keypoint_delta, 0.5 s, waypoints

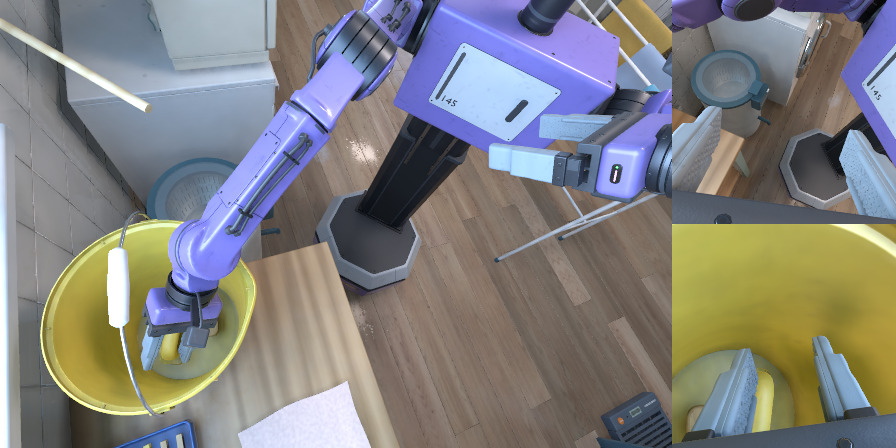R -160 614 27, -31 72 -62, -82 -53 -21, 45. L 284 281 253, -44 67 59, 82 3 57, 94. Camera 1663, 17 90 40, 98 -18 0

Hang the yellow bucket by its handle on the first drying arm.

R543435530469460458489433468 L499500501501500499501500499
